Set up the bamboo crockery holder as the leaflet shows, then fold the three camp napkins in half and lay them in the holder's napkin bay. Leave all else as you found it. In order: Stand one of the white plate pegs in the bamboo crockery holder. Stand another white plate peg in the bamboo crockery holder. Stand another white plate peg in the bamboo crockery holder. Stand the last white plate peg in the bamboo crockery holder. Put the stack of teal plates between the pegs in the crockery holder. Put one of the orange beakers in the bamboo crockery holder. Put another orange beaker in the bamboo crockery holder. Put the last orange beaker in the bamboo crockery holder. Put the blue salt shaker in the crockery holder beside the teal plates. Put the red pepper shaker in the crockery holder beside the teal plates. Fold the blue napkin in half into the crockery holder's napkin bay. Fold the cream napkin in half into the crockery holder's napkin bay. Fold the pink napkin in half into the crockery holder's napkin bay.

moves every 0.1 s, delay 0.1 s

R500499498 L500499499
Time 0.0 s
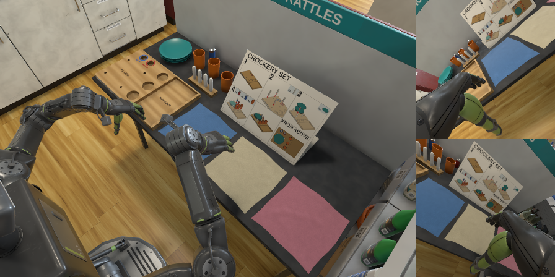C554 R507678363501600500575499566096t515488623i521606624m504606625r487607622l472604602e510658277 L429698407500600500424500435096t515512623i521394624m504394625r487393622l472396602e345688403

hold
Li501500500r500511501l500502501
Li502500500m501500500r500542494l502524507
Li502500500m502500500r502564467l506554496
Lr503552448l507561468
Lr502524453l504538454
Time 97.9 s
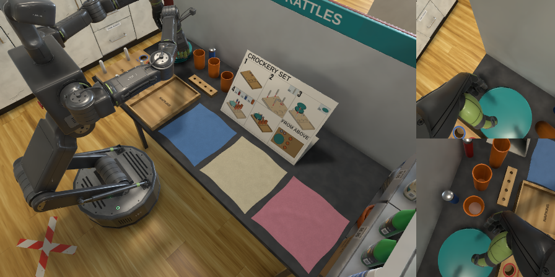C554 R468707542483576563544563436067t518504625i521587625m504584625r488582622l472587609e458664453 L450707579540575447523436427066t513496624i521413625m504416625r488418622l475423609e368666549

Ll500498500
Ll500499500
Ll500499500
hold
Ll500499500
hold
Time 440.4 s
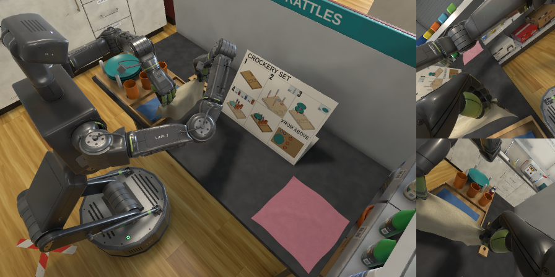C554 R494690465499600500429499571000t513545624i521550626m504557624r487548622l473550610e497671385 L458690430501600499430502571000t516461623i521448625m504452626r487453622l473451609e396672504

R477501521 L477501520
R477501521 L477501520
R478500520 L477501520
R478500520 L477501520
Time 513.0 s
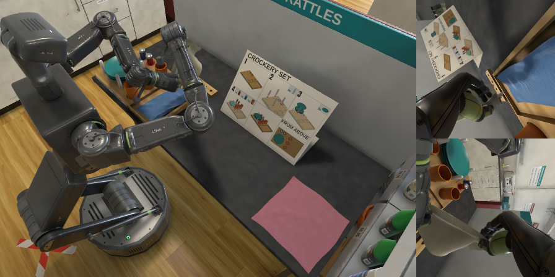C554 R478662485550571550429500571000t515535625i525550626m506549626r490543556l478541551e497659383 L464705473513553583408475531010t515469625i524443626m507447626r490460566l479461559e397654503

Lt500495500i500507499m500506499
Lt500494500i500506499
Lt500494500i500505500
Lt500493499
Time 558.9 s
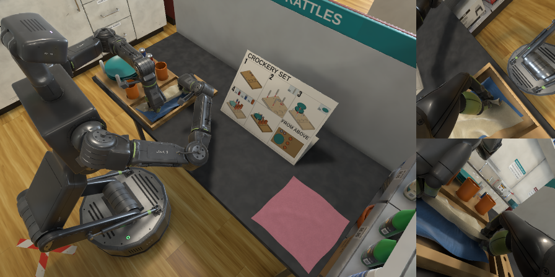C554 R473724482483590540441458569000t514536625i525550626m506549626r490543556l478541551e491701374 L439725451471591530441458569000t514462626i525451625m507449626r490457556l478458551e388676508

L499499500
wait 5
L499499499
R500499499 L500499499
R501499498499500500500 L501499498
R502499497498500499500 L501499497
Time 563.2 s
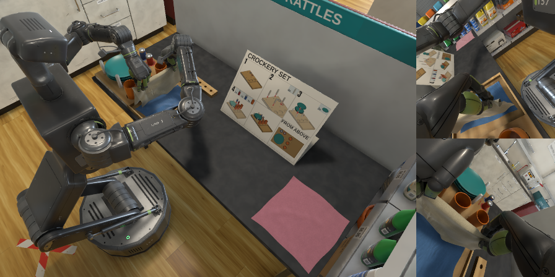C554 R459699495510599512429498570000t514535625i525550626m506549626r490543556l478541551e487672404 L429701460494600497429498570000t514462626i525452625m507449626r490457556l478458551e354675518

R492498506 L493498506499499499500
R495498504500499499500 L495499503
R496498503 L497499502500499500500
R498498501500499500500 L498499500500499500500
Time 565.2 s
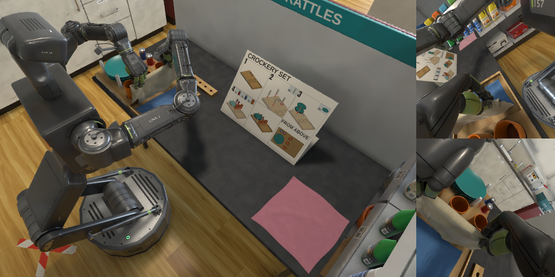C554 R456699498511599511428500569000t514535625i525550626m506549626r490543556l478541551e484671407 L426701463496600495428500569000t514462626i525452625m507449626r490457556l478458551e349675518

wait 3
R500500499 L499500499
R499501500500500501500 L499501499
R499503500 L499503499501499501500
R499504500500499502500 L500504499
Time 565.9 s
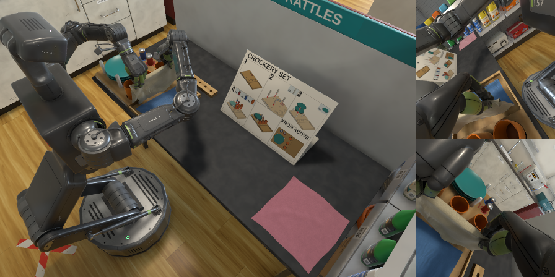C554 R456700498510599511428500569000t514535625i525550626m506549626r490543556l478541551e484671407 L426702463495600496427500568000t514462626i525452625m507449626r490457556l478458551e349675518

R500506499 L501506498501499501500
R501506498500499502500 L502507497501500502500
R503506496501499502500 L503506495501500502500
R505505494e505502493 L505504494501499501500
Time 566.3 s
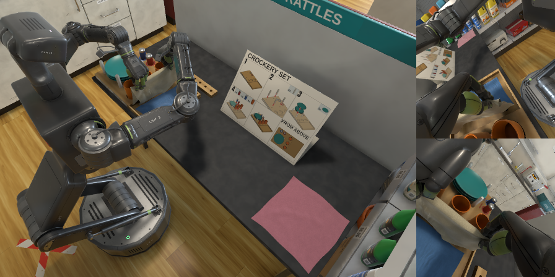C554 R456703498507599512426497568000t514535625i525550626m506549626r490543556l478541551e484674407 L426705463493600497427497568000t514462626i525452625m507449626r490457556l478458551e351676518

R505504493501500501500e505502493 L506503493501499501500e510497500
R505502493 L506501492
R505502493501499501500 L506501492501499500500
R506502493 L506501492501499500500
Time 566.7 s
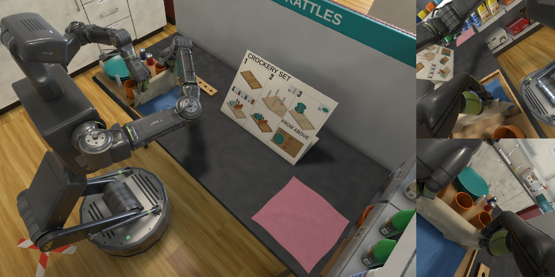C554 R458704496506599513426496568000t514535625i525550626m506549626r490543556l478541551e486675404 L429706460492600498426496567000t514462626i525452625m507449626r490457556l478458551e354675518

R505502493501499501500 L506501493501499501500
R505501493 L506500492501499501500
R505500493501499500500 L506500492
R505500493 L506500492501499500500
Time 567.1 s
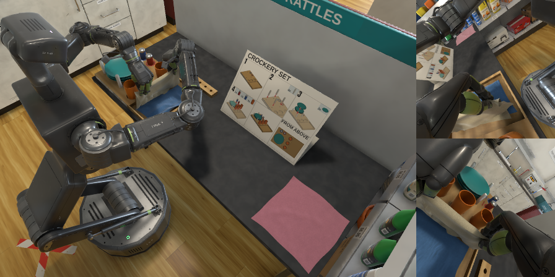C554 R461706494505599514425494566000t514535625i525550626m506549626r490543556l478541551e488677401 L432707457491600499425494566000t514462626i525452625m507449626r490457556l478458551e360675518

R504500494500499501500 L506500493
R504500495500499501500 L505500494
R503499496 L503500496
R502499497 L502499497500499500500
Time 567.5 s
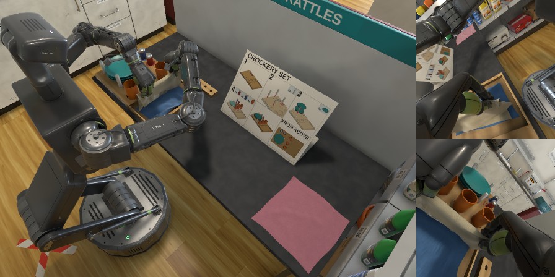C554 R463706492504599514425493565000t514535625i525550626m506549626r490543556l478541551e489678399 L434707455491600499425493565000t514462626i525452625m507449626r490457556l478458551e363676517

R500499498
L500499498
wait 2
R499497500 L498499500500501500500
R498496501 L497499502500502500500
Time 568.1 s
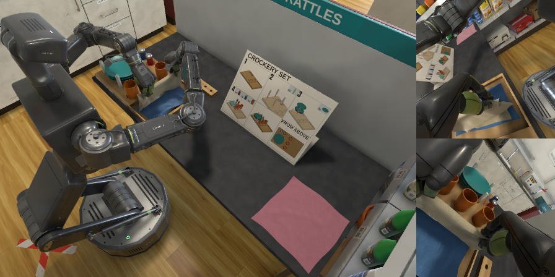C554 R463706492504599514425493565000t514535625i525550626m506549626r490543556l478541551e489678399 L434707455490600499424493565000t514462626i525452625m507449626r490457556l478458551e363676517

R497494502500501499500 L496499505500502500500
R496493503500502499500 L495498506500502499500
R494494505500502499500 L492499508499502499500
R493495506499502499500 L491499508499502499500
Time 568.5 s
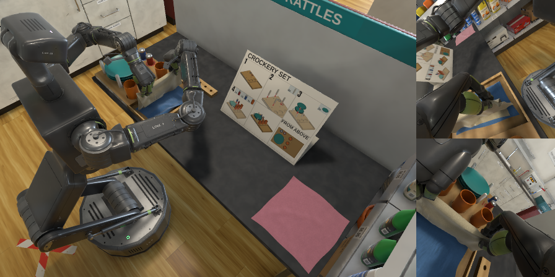C554 R462704493505599514426494567000t514535625i525550626m506549626r490543556l478541551e488676401 L432707458491600499426494567000t514462626i525452625m507449626r490457556l478458551e359676518

R494496506499502498500 L491500508
R494497505 L493500506500501500500
R496498503 L495500504499501500500
R497498502 L497499502
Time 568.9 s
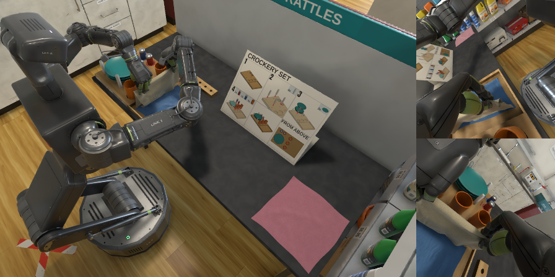C554 R459703496507599513427496568000t514535625i525550626m506549626r490543556l478541551e486675404 L429707461492600498428495569000t514462626i525452625m507449626r490457556l478458551e354677518

R498499500500501500500 L498499501
R499499499
hold
L500499498
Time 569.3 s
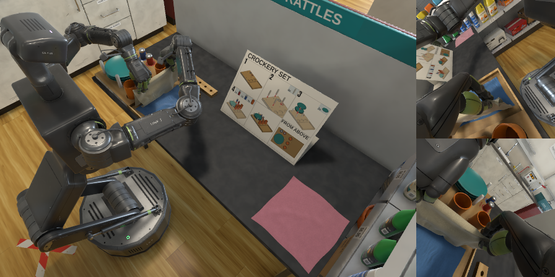C554 R458703497507599513428496569000t514535625i525550626m506549626r490543556l478541551e486674404 L428707462492600497428496569000t514462626i525452625m507449626r490457556l478458551e353677518

hold
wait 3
R502499497501500501500 L501500498501501500500
R503500496502501502500 L501501498501502500500
R504501494503502502500 L502502497501503500500
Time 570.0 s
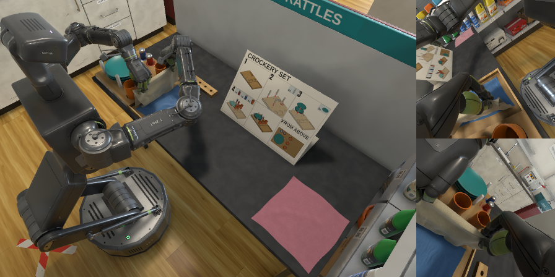C554 R459703496507599513428496569000t514535625i525550626m506549626r490543556l478541551e486675404 L428707462492600498428496569000t514462626i525452625m507449626r490457556l478458551e354677518

R505503493503503503500 L502503496501503500500
R506506493504502504500 L503505495503502500500
R506509493504501505500 L503506494503501501500
R505509494503501504500 L503506494503500501500
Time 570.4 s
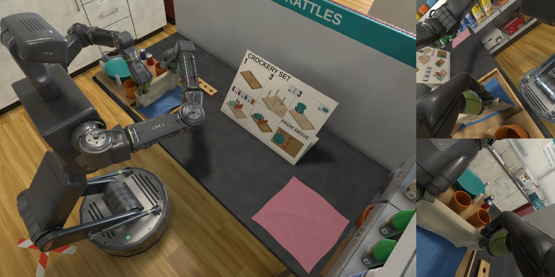C554 R461705494502598518431488571000t514535625i525550626m506549626r490543556l478541551e489680398 L430710461492600501431493572000t514462626i525452625m507449626r490457556l478458551e357678518

R504507495502500503500 L503505496503500501500
R502505496501500502500 L502503496502501501500
R501504497501500502500 L501502497
L500501498501500501500
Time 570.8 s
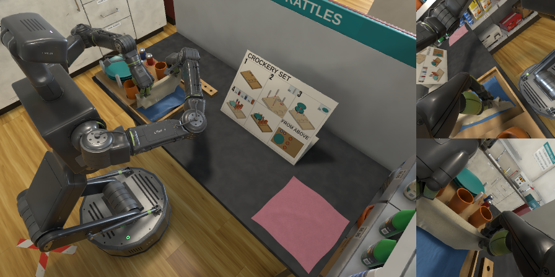C554 R463709493498598521432483571000t514535625i525550626m506549626r490543556l478541551e490684395 L431712459490599504432490572000t514462626i525452625m507449626r490457556l478458551e360678517

L500500499
hold
R500499498
hold
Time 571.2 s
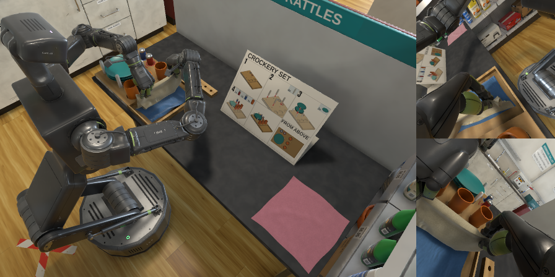C554 R463709493497598521432482571000t514535625i525550626m506549626r490543556l478541551e490684395 L431712459489599505432489572000t514462626i525452625m507449626r490457556l478458551e361678517

R501499498
R501499497500501500500e502496498 L500500498500501500500
R502500496500503500500 L501501498500502500500
R504500494500503500500 L501502498500503500500
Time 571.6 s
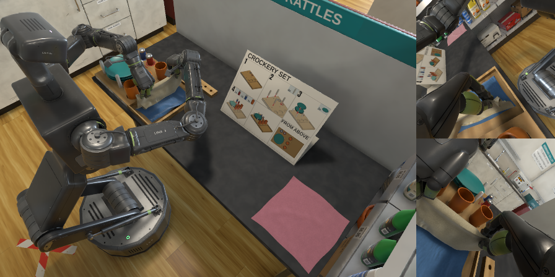C554 R463709492497598521433482572000t514535625i525550626m506549626r490543556l478541551e491683393 L431712459489599505433489573000t514462626i525452625m507449626r490457556l478458551e361678517

R505502492500504500500 L502502497501503501500
R506502492500504500500 L502503496502503501500
R506503492500504500500 L503504496502503501500
R505503493501503500500 L502504497502503501500
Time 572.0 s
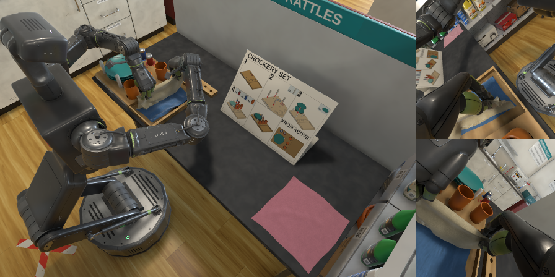C554 R466710490498598521437483575000t514535625i525550626m506549626r490543556l478541551e492684391 L432714458488599507436487576000t514462626i525452625m507449626r490457556l478458551e363678517

R504503495 L501503497502502500500
R502502496500501501500 L501502498502501500500
R501501497 L501501498
hold
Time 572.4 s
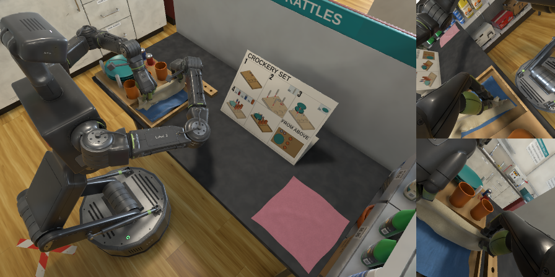C554 R467712488498598522439482577000t514535625i525550626m506549626r490543556l478541551e493685388 L433716458488599510438485577000t514462626i525452625m507449626r490457556l478458551e365679516

hold
L499499499
hold
hold
R499498500 L499499500
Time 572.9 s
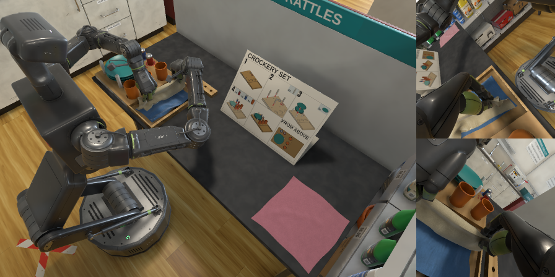C554 R467712488498598522439482577000t514535625i525550626m506549626r490543556l478541551e493685387 L433716457488599510438485577000t514462626i525452625m507449626r490457556l478458551e366679516

hold
hold
R500499499
hold
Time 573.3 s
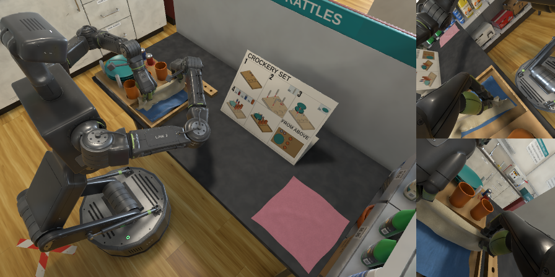C554 R467712488498598522439482577000t514535625i525550626m506549626r490543556l478541551e493685388 L433716458488599510438485577000t514462626i525452625m507449626r490457556l478458551e365679516

hold
R498498500 L499498500
R497496502500499499500 L498496500499499500500
R495493504499498498500 L497494501498499500500
R494491505499497498500 L496492502497498499500
R492490507498497497500 L495491504497497498500
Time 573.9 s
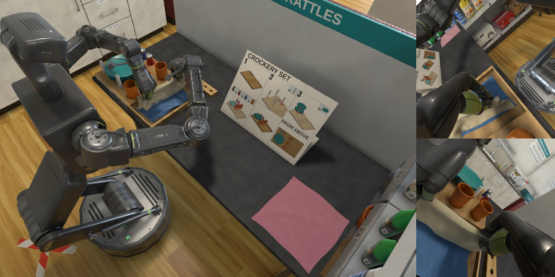C554 R466710489499598521437483576000t514535625i525550626m506549626r490543556l478541551e492683391 L432714458488599508437486576000t514462626i525452625m507449626r490457556l478458551e363678517

R491488508497497496500 L495491504497496498500
R489486509497496495500 L495491504497496499500
R490486509497496496500 L495491504497496499500
R491487508497496496500 L495491504497496498500
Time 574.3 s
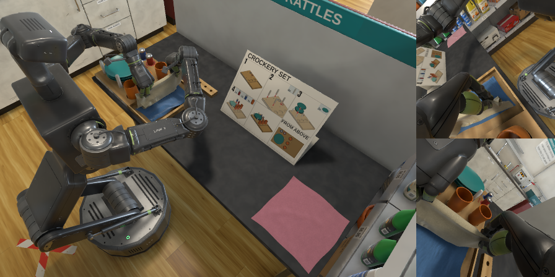C554 R462705493504598517432490573000t514535625i525550626m506549626r490543556l478541551e489678398 L430711460490599502432491573000t514462626i525452625m507449626r490457556l478458551e358678518

R491488508497496497500 L495492504497496499500
R489488509497495497500 L496492504498495499500
R489490509497495497500 L497493503499495499500
R491492508498495497500 L497495502499495499500
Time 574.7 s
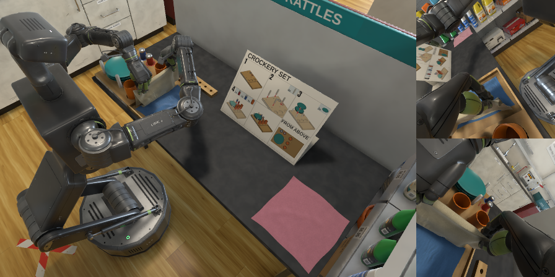C554 R458701497508599512427497568000t514535625i525550626m506549626r490543556l478541551e485672406 L428707462492600498427496569000t514462626i525452625m507449626r490457556l478458551e353677518

R492495507499495499500 L498496501499495499500
R494496505500496499500 L499497501499496499500
R496497503500497499500 L499498500500497499500
R498498501
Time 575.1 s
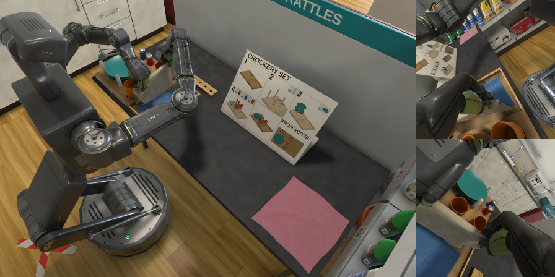C554 R455699500509599511423500564000t514535625i525550626m506549626r490543556l478541551e481670410 L427706463494600496423498564000t514462626i525452625m507449626r490457556l478458551e350677518

L500499499500499500500
hold
hold
hold
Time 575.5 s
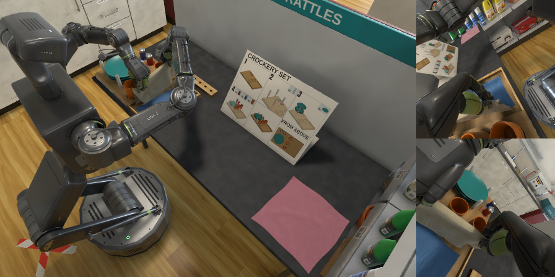C554 R455699501509599511422500563000t514535625i525550626m506549626r490543556l478541551e481670411 L427706463494600496422498563000t514462626i525452625m507449626r490457556l478458551e350677518

hold
R500499498
hold
hold
R500499498
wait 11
R500500498 L500499498
R501502498
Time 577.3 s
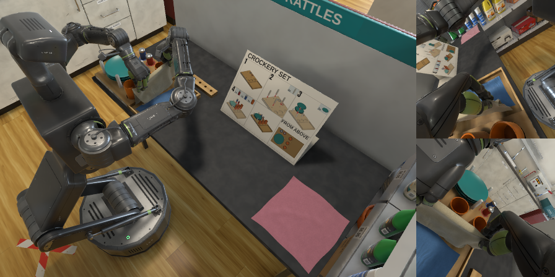C554 R455699500509599511422500563000t514535625i525550626m506549626r490543556l478541551e481670410 L427706463494600496422498563000t514462626i525452625m507449626r490457556l478458551e350677518

R501504497 L500499497501501500500
R501506496500501501500 L500499496501502501500
R502507495 L500499496501502501500
R504507494501502502500 L501501496501502501500
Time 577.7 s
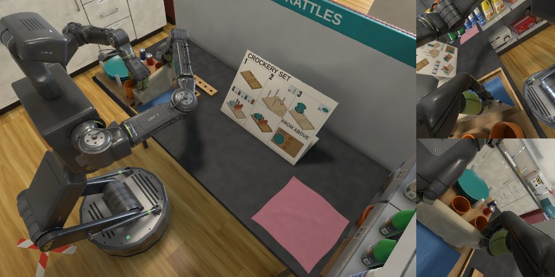C554 R455701500509599511423500563000t514535625i525550626m506549626r490543556l478541551e482672410 L427706463494600497423497564000t514462626i525452625m507449626r490457556l478458551e351676518

R505507493502502503500 L502503495502502501500
R506507493503502503500 L503504495502502501500
R506507493503502503500e507508490 L503506494502502501500
R506507493502502503500e507507489 L503507494502502501500e508499499
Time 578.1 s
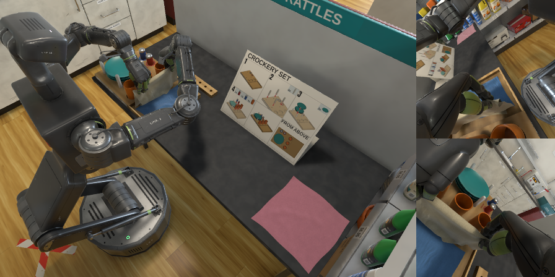C554 R458705497505599514425495566000t514535625i525550626m506549626r490543556l478541551e485677404 L428708461492600499425494566000t514462626i525452625m507449626r490457556l478458551e355677518

R505506493501501503500 L503506495503501501500
R504504494501501503500 L503505496502501501500
R503503495501501502500 L502504496501501501500
R502502496 L501502497501501501500
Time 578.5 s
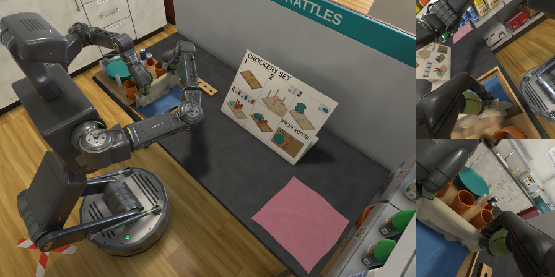C554 R459708496502599515426491567000t514535625i525550626m506549626r490543556l478541551e487679402 L430711460490600502427491567000t514462626i525452625m507449626r490457556l478458551e357677518

L501500498501500501500
R500499499500500501500
hold
hold
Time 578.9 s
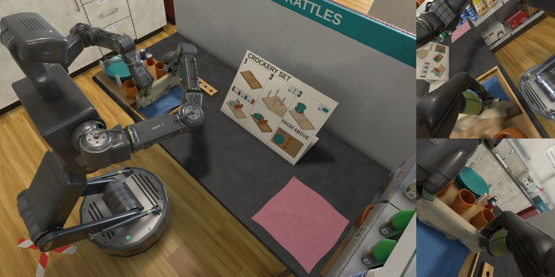C554 R460708495500599516427489567000t514535625i525550626m506549626r490543556l478541551e487680401 L430711460489599503427490568000t514462626i525452625m507449626r490457556l478458551e359677518

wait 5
R500499498 L501498498
R501499497 L502497497
L502496496499499500500
R502498496501499499500 L502495495
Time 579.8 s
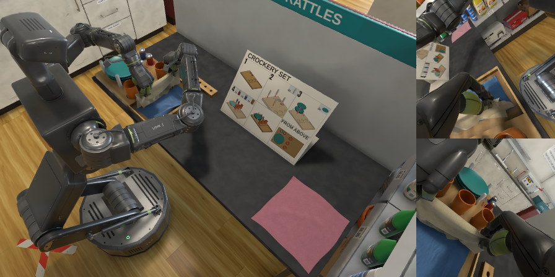C554 R460708495500599516427489567000t514535625i525550626m506549626r490543556l478541551e488680400 L431711459489599503427490568000t514462626i525452625m507449626r490457556l478458551e359677517

R502498495 L503494494499499500500
R503499495500498500500 L505494494499498499500
R503499495500498501500 L505494493499497499500
R502499495501498501500 L505494493
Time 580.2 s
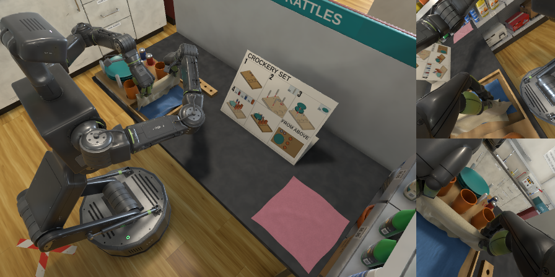C554 R461708493500599516425489565000t514535625i525550626m506549626r490543556l478541551e488680399 L432709457490599501425492566000t514462626i525452625m507449626r490457556l478458551e362676517

R502499495501498500500 L505495493499498499500
R502499496501498500500 L504496494
R501498497 L503497495500498500500
R501498498500499501500
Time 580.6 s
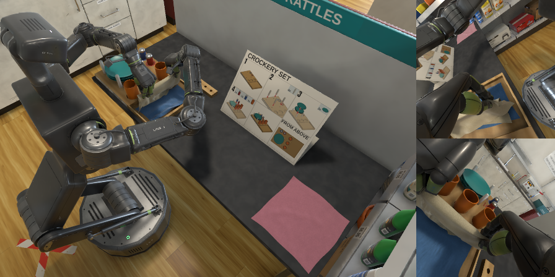C554 R462708492499598518423488563000t514535625i525550626m506549626r490543556l478541551e489681398 L434707455490600499423493564000t514462626i525452625m507449626r490457556l478458551e364676517

hold
R500499499 L500499499
hold
hold
R500499499500501499500 L498499500500501499500
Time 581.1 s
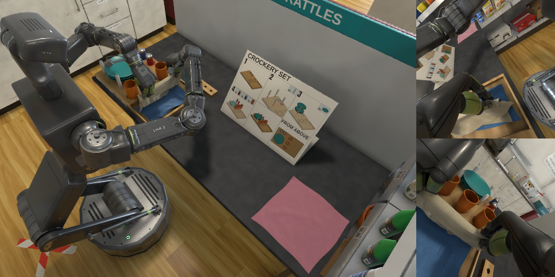C554 R463708492498598517423488563000t514535625i525550626m506549626r490543556l478541551e489681398 L435707454490599499423493563000t514462626i525452625m507449626r490457556l478458551e365675517

R500499499500502499500 L497499501500502499500
R499499499500503500500 L496498502499503499500
R500499498500504500500 L495498503499504499500
R500499498500505500500 L494498505499505499500
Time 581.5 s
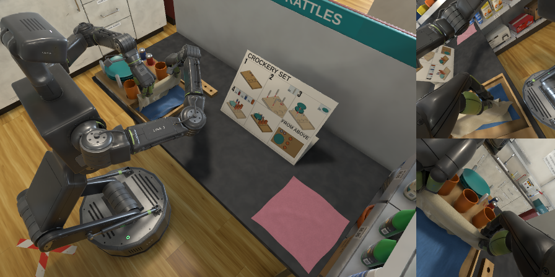C554 R462708492499599517425488565000t514535625i525550626m506549626r490543556l478541551e489681397 L434707455491600499425494566000t514462626i525452625m507449626r490457556l478458551e362676517

R500499499500506500500 L493499506499506500500
R500499499500506500500 L493500506500507500500
R500499499501506500500 L493500507500507500500
R501500498501506500500 L494501506500506500500
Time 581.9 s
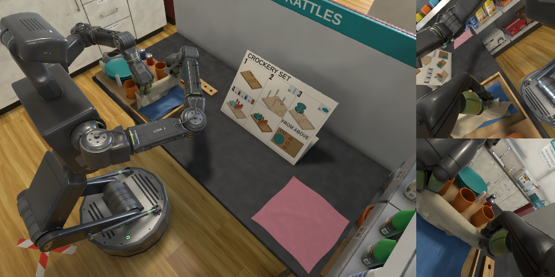C554 R463708492501599517431488572000t514535625i525550626m506549626r490543556l478541551e490681396 L431707458492600499431495572000t514462626i525452625m507449626r490457556l478458551e358677518

R501500498501506500500 L495503504501505500500
R501501498 L498506501503503500500
R501501497501500501500 L501508497503501501500
R502501497 L503507495503499501500
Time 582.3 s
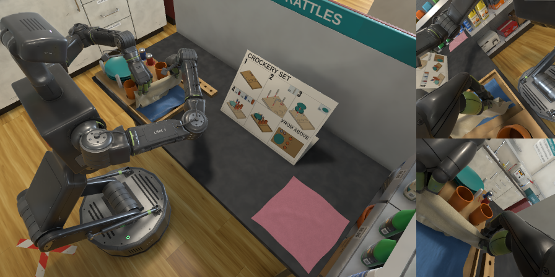C554 R463709492502598518436487576000t514535625i525550626m506549626r490543556l478541551e491682394 L429709460492600502436494576000t514462626i525452625m507449626r490457556l478458551e358678517

R502501497500499500500 L503505495502498501500
R501500498500498500500 L502504496501499501500
R500500498 L501502497501499501500
L501501498
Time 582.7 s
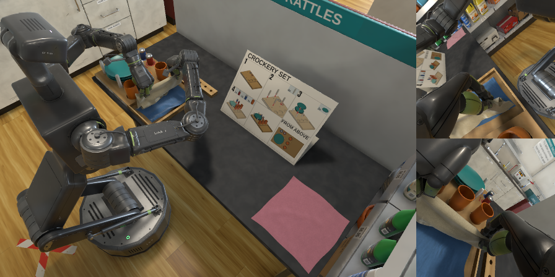C554 R464710491500598518434486574000t514535625i525550626m506549626r490543556l478541551e491683393 L430712459490599504435491575000t514462626i525452625m507449626r490457556l478458551e360678517

hold
hold
hold
R501500498 L500500499501501500500
R501501497501501501500 L501501498
